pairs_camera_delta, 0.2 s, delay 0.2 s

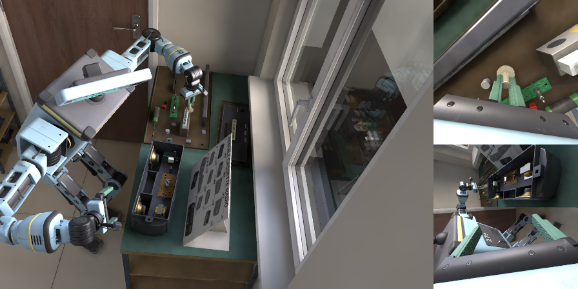R -383 218 1390, 19 -25 95, 7 97 24, 108. L -145 -216 2058, -13 65 75, -76 42 -49, 14. Base. Camera 1461, 13 -65 -75

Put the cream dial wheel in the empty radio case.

L: position x=+8 y=-38 z=-58 rotation rx=-0.3 ry=+0.7 rz=+0.8 grip=-6 | base forward=+0 left=+0 turn_left=+0.0
